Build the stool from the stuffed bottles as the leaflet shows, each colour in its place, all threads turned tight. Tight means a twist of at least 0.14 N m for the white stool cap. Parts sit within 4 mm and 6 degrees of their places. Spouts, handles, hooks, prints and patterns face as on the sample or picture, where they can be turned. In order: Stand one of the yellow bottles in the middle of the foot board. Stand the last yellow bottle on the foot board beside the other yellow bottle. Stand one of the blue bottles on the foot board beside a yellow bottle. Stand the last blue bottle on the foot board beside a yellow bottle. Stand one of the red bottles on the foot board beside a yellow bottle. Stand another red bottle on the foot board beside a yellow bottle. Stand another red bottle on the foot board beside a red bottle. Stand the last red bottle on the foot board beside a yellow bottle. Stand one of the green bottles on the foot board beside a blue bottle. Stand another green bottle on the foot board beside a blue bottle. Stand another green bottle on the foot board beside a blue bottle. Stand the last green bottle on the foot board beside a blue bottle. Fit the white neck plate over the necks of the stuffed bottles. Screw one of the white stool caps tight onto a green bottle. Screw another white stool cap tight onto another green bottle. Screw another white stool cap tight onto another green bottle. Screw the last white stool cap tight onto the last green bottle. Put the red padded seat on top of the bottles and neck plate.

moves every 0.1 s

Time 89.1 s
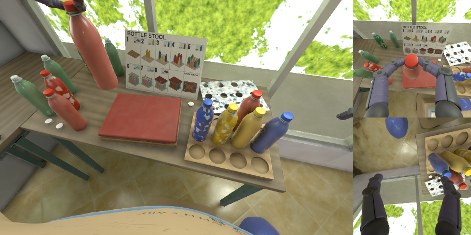C553 R612565290507599513411500545126t500426646i500574647e627495232 L447525343513564576599500483024t500519645i500478646e388484272 E509553

L550499480499520499500
L551499481500519499500
L551499481500519500500
L550499481500520500500e513501516
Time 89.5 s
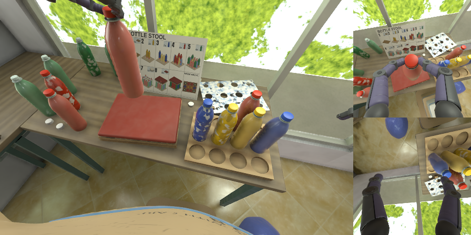C553 R612565290507599513411500545126t500426646i500574647e627495232 L470525335533564569590501455024t500519645i500478646e393481275 E509553

L550499481500519499500e514502517
L551499481500519499500e517499515
L551499481500520499500e519498515
L551499481499520499500e520499516
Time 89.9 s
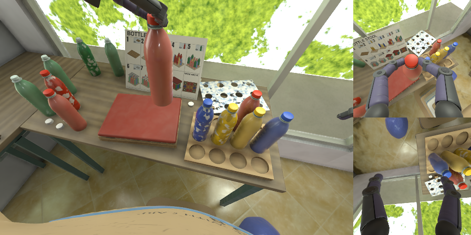C553 R612565290507599513411500545126t500426646i500574647e627495232 L493526326552565556573501432024t500519645i500478646e401480281 E509553

L550498482500519499500e523500516
L550498482500519499500e525502516
L550498482500519499500e527503516
L550498482500519499500e529503516
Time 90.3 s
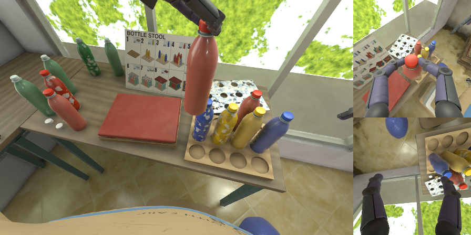C553 R612565290507599513411500545126t500426646i500574647e627495232 L516526318565565539551501414024t500519645i500478646e413480287 E509553

L549498482500519499500e531504516
L550498482500519498500e533506515
L549500483500519498500
L544506485500519499500
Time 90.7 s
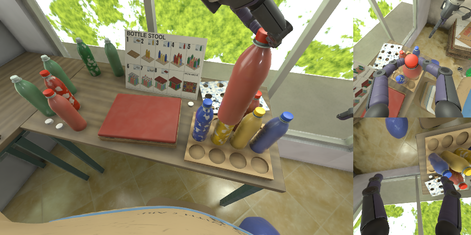C553 R612565290507599513411500545126t500426646i500574647e627495232 L538526309574565518524500403024t500519645i500478646e428482292 E509553

L538513487500517499500e531513512
L530524490500512499500e527514511
L523534491500507499500e524517513
L517543493500505499500e520522516
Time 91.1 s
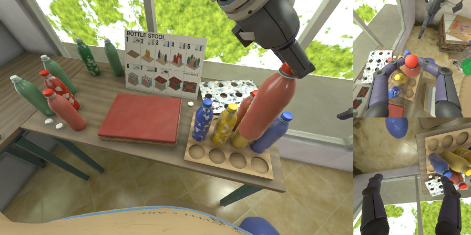C553 R612565290507599513411500545126t500426646i500574647e627495232 L551539304576565506507500400024t500519645i500478646e440487297 E509553

L513550495500504499500e518526518
L511553495500504499500e518530518
L510552495500505499500e518531516
L510552495500505500500
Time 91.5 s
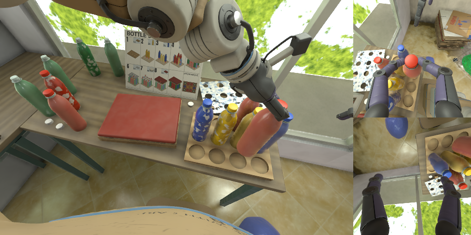C553 R612565290507599513411500545126t500426646i500574647e627495232 L557563302576564500500500400024t500519645i500478646e448500304 E509553

L509548496500504500500
L505541496
L501532497
L499522499
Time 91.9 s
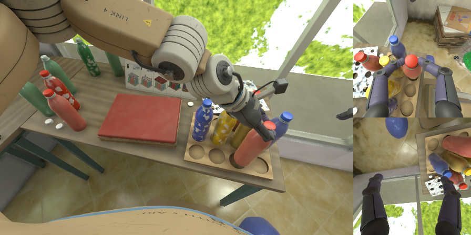C553 R611565290507599513411500545126t500426646i500574647e627495232 L560581301576565498498500400024t500519645i500478646e454512308 E509553

L498513499
L498505499
hold
hold
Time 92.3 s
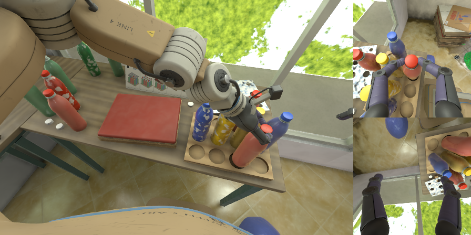C553 R611565290507599513411500545126t500426646i500574647e627495232 L560583301576564498498500400024t500519645i500478646e455515308 E509553

hold
hold
hold
L497498499
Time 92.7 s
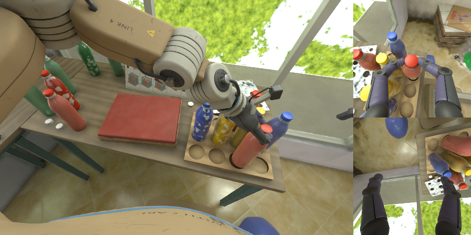C553 R611565290507599513411500545126t500426646i500574647e627495232 L560583301576565498498500400024t500519645i500478646e455514308 E509553

hold
hold
hold
L497500500
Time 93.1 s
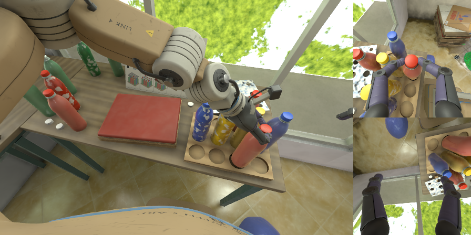C553 R611565290507599513411500545126t500426646i500574647e627495232 L559583302576564498498500400024t500519645i500478646e454514309 E509553

L495502500
L494504499
L495505499
L497505499
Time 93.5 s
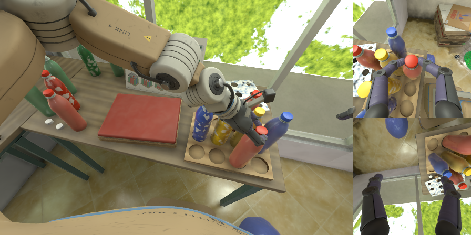C553 R611565290507599513411500545126t500426646i500574647e627495232 L558586302576565498498500400024t500519645i500478646e453516309 E509553

L499505499
L499505499
L498504500
L498502499
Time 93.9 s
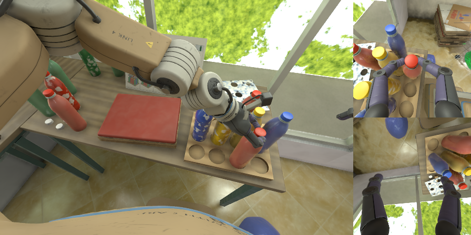C553 R611565290507599513411500545126t500426646i500574647e627495232 L558588302577564498498500400024t500519645i500478646e454518310 E509553

hold
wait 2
Lt500493498i500510497
L498501499t500501500i500501500
Lt500502500i500498500
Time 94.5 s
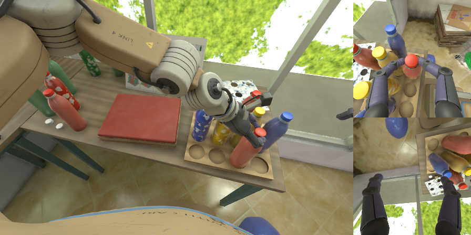C553 R612565290507599513411500545126t500426646i500574647e627495232 L558589302577564498498500400027t500521646i500478646e454518310 E509553

Lt500504500i500496500
Lt500507500i500494500
hold
L499498499i500498501
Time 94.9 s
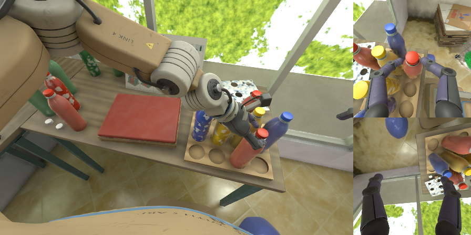C553 R611565290507599513411500545126t500426646i500574647e627495232 L558589302576564498498500400039t500528646i500472646e454518310 E509553

hold
L498495499t500504500i500497500
L496489499i500497500
L489484501500499501500i500497500
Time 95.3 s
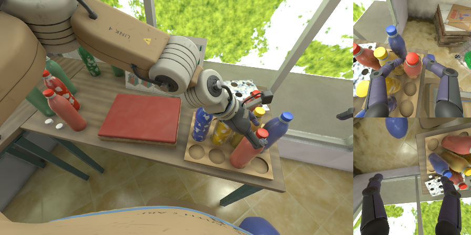C553 R611565290507599513411500545126t500426646i500574647e627495232 L557586302576565498498500400045t500531646i500470646e453517310 E509553

L477481505499495502500
L464484510497491504500
L454492515496488506500
L450497517496486507500
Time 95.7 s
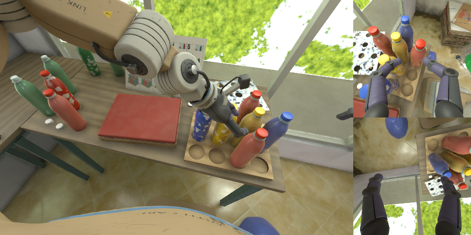C553 R611565290507599513411500545126t500426646i500574647e627495232 L540581308571570507513496401046t500532646i500469647e442509310 E509553

L449498517496485507500e469483495
L449499517497485507500e470484494
L449499517497485507500e470486493
L447499518497484507500
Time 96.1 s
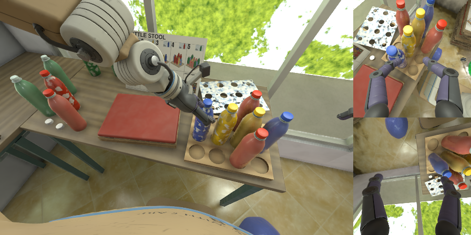C553 R612565290507599513411500545126t500426646i500574647e627495232 L518581317561577518536494407046t500532646i500469647e427502308 E509553

L447499518497484506500
L449499517498484505500
L448499517498484506500
L448499518498484505500e473492487
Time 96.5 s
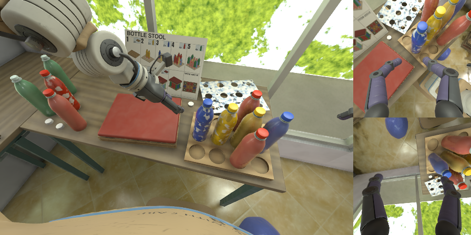C553 R612565290507599513411500545126t500426646i500574647e627495232 L496581325550582529557494418046t500532646i500469647e413499304 E509553

L448499518499483505500e474494487
L448499518500483505500e474497487
L449499517500483504500e475499487
L449499517500483503500
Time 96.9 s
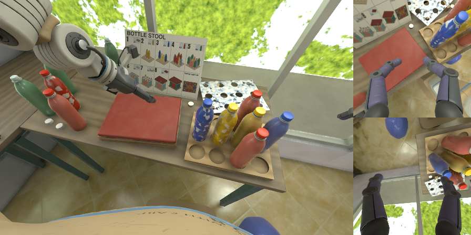C553 R612565290507599513411500545126t500426646i500574647e627495232 L473581334536584540577497436046t500532646i500469647e401497298 E509553

L449499517501483503500e473510491
L449499517502483503500e474514492
L449499518502483503500e475517492
L449499518502483503500
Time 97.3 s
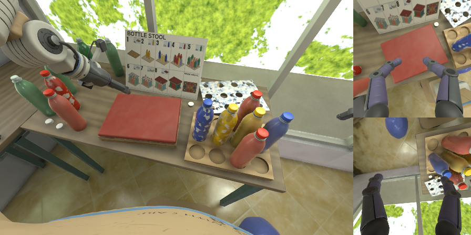C553 R612565290507599513411500545126t500426646i500574647e627495232 L450581343522584549590501457046t500532646i500469647e388503293 E509553

L449499518503483503500
L450499518504484502500e481517490
L449499518504484502500e481519490
L449499518504483502500e484515490
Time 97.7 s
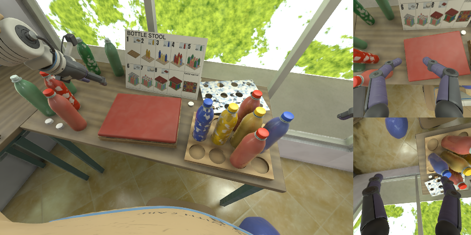C553 R612565290507599513411500545126t500426646i500574647e628495232 L428581351507582557598505481046t500532646i500469647e378510287 E509553

L450498517505483501500e487511490
L451498517506484501500
L451499518506484501500
L449499518507484501500
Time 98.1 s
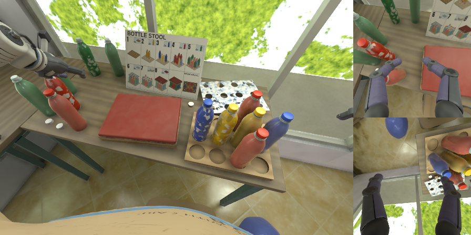C553 R612565290507599513411500545126t500426646i500574647e628495232 L405581360492577563600506506046t500532646i500469647e372517283 E509553

L449499518507484501500
L450499517508484500500
L451498517508485500500
L452498517508486500500
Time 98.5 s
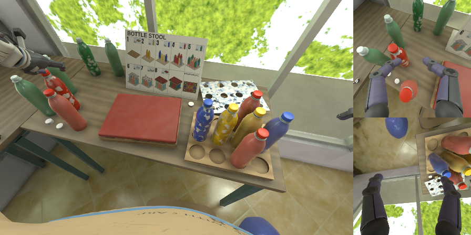C553 R612565290507599513411500545126t500426646i500574647e628495232 L383581368477571567596503529046t500532646i500469647e368523278 E509553

L456498517509487500500e496514498
L464498513508489500500
L476498508505492500500
L489497504503496501500
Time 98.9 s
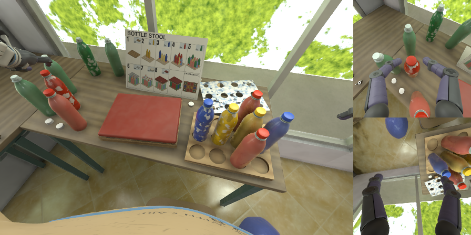C553 R612565290507599513411500545126t500426646i500574647e628495232 L369581374468565569590500543046t500532646i500469647e367527277 E509553

L496497501502499501500
hold
L501498499
hold
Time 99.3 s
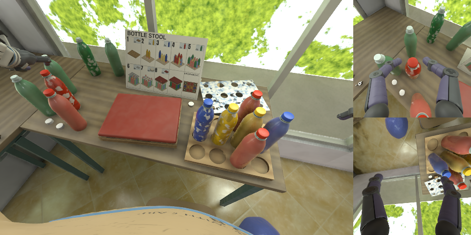C553 R612565290507599513411500545126t500426646i500574647e628495232 L368581374467564569590500543046t500532646i500469647e366527277 E509553

L501501500
L501506501
L500512502
L499517503
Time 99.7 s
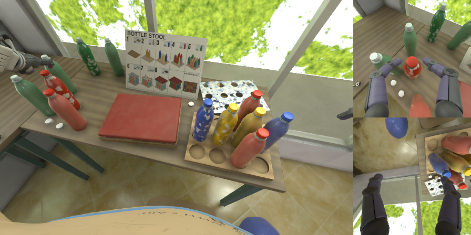C553 R612565290507599513411500545126t500426646i500574647e628495232 L368585375467564569590500543046t500532646i500469647e367528278 E509553

L499516503t500495500i500505500
L499513502
L499507501t500495500i500505500
Lt500495500i500505500
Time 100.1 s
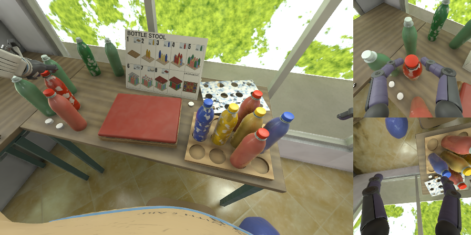C553 R612565290507599513411500545126t500426646i500574647e628495232 L368591377467564569590500543036t500526646i500474646e367529279 E509553

L501499499t500495500i500505500
Lt500495500i500505500
Lt500496500i500505500
Lt500495500i500501500
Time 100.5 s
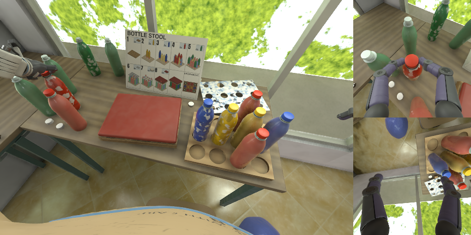C553 R612565290507599513411500545126t500426646i500574647e628495232 L368591377467564569590500543027t500521646i500477647e367529279 E509553

Lt500497499i500505498
Lt500493497i500514495
Lt500488495i500522492
Lt500487495i500521492
Li500521492
Lt500487495
hold
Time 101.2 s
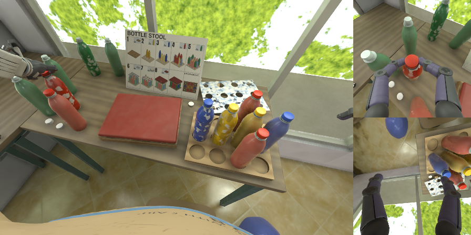C553 R612565290507599513411500545126t500426646i500574647e628495232 L368591377467564569590500543024t500520645i500479646e367530279 E509553

L502497498
hold
L502498499
hold
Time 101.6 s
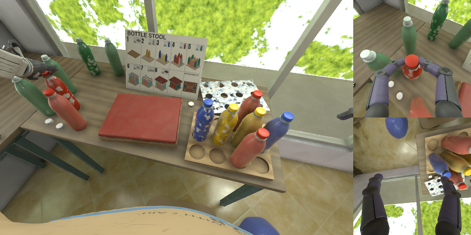C553 R612565290507599513411500545126t500426646i500574647e628495232 L368591377467564569590500543024t500520645i500479646e367529279 E509553

hold
L500493498
L501487498
L502477499
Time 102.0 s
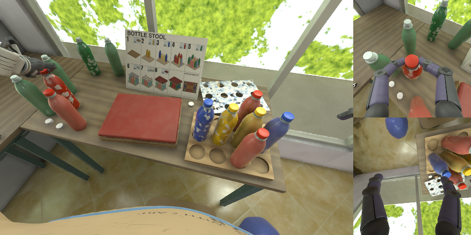C553 R612565290507599513411500545126t500426646i500574647e628495232 L368588376467564569590500543024t500520645i500479646e367529279 E509553

L505470498
L520471498500504500500
L536476497500508500500
L546481497500510500500
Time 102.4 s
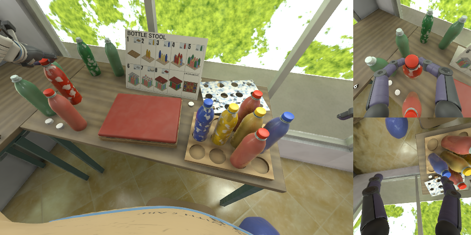C553 R612565290507599513411500545126t500426646i500574647e628495232 L379577376473564572594500535024t500520645i500479646e368526279 E509553

L551483497500512500500e509486511
L552486497500512500500
L552487496500512500500
L551490496500512500500
